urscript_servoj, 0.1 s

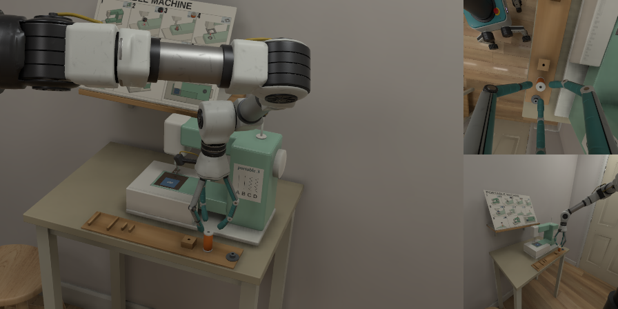R joints 65 90 -102 100 -98 53 -125, 315 -498 888, 0 0 -100, 74 -67 -1, 41, tips 0 -27 199, 23 14 199, -23 14 199. Torso joints 530. Base. Camera -945 -428 1757, 88 -8 -47, -6 -100 6
servoj([1.1306, 1.5666, -1.7857, 1.7392, -1.7050, 0.9306, -2.1827])
rq_move(195)
set_thumb([0.000, -0.027, 0.199])
set_index([0.023, 0.014, 0.199])
set_middle([-0.023, 0.014, 0.199])
set_torso([0.530])
set_base([0.000, 0.000, 0.0000])

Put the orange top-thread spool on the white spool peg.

servoj([1.1251, 1.5626, -1.7888, 1.7355, -1.7068, 0.9202, -2.1813])
set_middle([-0.024, 0.014, 0.199])
set_base([0.000, 0.000, 0.0001])
